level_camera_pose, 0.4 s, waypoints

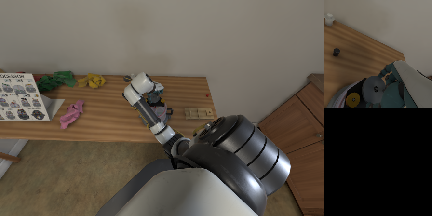R -49 542 494, 0 100 -1, 42 0 91, 41, tips 16 9 124, 15 85 125, 6 45 63, -10 43 56, -22 42 51. Base. Head -43 53. Camera 690, 0 80 61, 100 0 0
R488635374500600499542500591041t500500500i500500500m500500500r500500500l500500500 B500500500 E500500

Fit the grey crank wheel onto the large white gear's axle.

R488637374500600499542500591026t499515499i501485499m500499500r500500499 E501500
